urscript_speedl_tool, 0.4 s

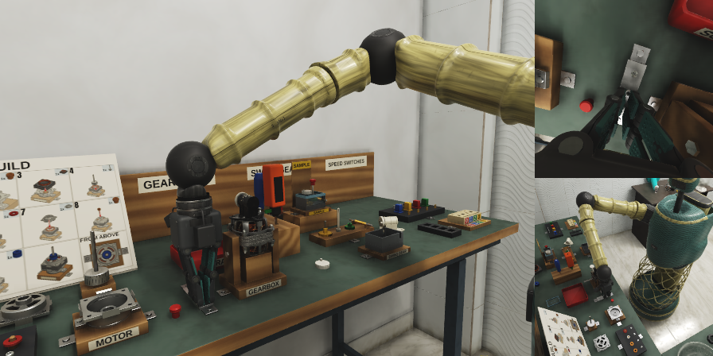R -132 290 589, 2 100 -3, 84 0 54, 8. Base. Camera 315, 0 14 99, 100 3 0

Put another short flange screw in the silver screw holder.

speedl(in_tool([0.000, 0.000, 0.000, 0.00, 0.00, 0.00]), a=5)
rq_move(215)
set_base([0.000, 0.000, 0.000])
